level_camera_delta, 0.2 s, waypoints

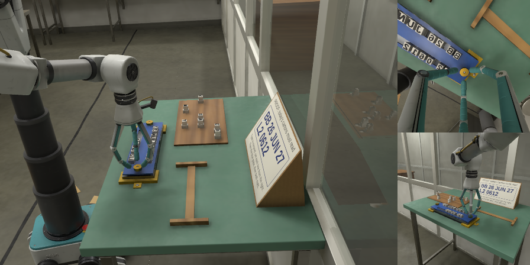R -220 621 907, 0 100 0, 8 0 -100, 33, tips 0 -23 199, 20 12 200, -20 12 199. Base. Camera 680, -3 50 86, 100 5 0

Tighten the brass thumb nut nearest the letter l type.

R501506500500500500499t500500500i500500500m499501500 B500500500
